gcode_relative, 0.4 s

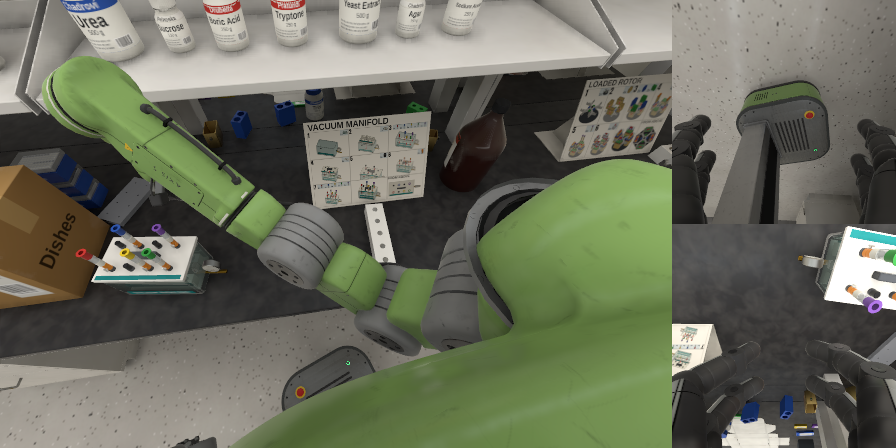R 555 69 1254, 27 -8 -96, 30 95 0, 40, tips 19 -28 146, 18 28 146, -18 28 146, -18 -28 146. L 98 436 694, -7 -28 -96, 97 -26 0, 126, tips 18 74 147, 18 -74 147, -18 -74 147, -18 74 147. Base. Head -28 58. Camera 94 -30 1680, 47 -25 -85, -47 -88 0

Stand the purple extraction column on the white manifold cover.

M2
